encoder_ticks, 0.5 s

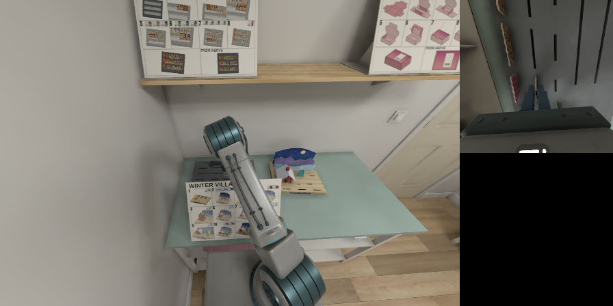R joints -29 51 -20 100 29 34 82, 566 135 56, 0 1 -100, 100 -1 0, 7. Torso joints 593. Base. Head -3 43. Camera 6 146 810, 73 -4 -68, -5 -100 0
1713,2634,1821,3185,2382,2433,2985,7,593,0,0,2048,2016,2538

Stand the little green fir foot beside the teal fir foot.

1704,2601,1806,3196,2370,2456,2991,0,593,0,0,2048,2017,2538
